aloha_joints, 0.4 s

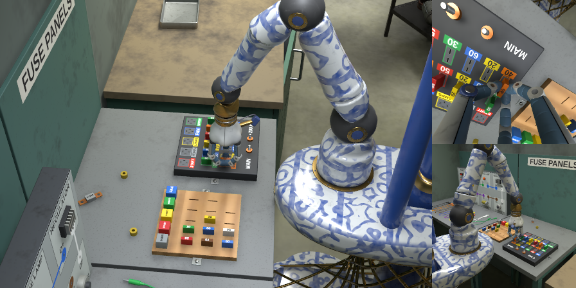R joints -12 22 -18 134 14 26 -115, 378 -30 50, -1 -1 -100, -11 99 -1, 3, tips 0 -11 144, 4 7 143, -5 7 142. Torso joints 518. Base. Camera 181 1155 1212, 14 -72 -68, -98 -20 1
[-0.205, 0.380, -0.322, 2.344, 0.244, 0.458, -2.000, 0.02, 0.000, -0.011, 0.144, 0.004, 0.007, 0.143, -0.005, 0.007, 0.142, 0.518, 0.000, 0.000, 0.000]

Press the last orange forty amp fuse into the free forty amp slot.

[-0.179, 0.422, -0.292, 2.349, 0.273, 0.409, -2.024, 0.28, 0.000, 0.022, 0.119, -0.028, -0.016, 0.107, 0.027, -0.016, 0.107, 0.517, 0.000, 0.000, 0.000]
